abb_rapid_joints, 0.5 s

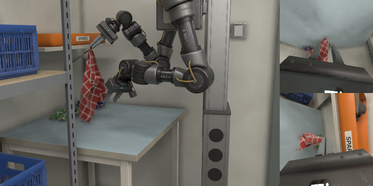R joints 13 -3 -25 135 -6 -98 116, 492 -66 1180, 71 29 -64, 68 -3 74, 2. L joints -22 2 -13 122 -24 -59 -9, 358 87 939, 54 -39 -75, 68 72 13, 36. Torso joints 945. Base. Camera -79 1489 1236, 21 -96 -18, -98 -21 -1
T_ROB_R: MoveAbsJ [12.7,-3.3,-25.4,135.1,-5.6,-98.1,115.8], vmax, fine, tool0;
T_ROB_R: g_MoveTo 2.2;
T_ROB_L: MoveAbsJ [-22.0,2.1,-13.4,122.3,-24.0,-59.0,-8.8], vmax, fine, tool0;
T_ROB_L: g_MoveTo 36.2;
Set_torso [944.7];
Set_base [0.0,0.0,0.0];

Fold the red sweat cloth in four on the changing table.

T_ROB_R: MoveAbsJ [12.0,-4.0,-24.6,134.2,-6.7,-97.3,136.7], vmax, fine, tool0;
T_ROB_R: g_MoveTo 3.0;
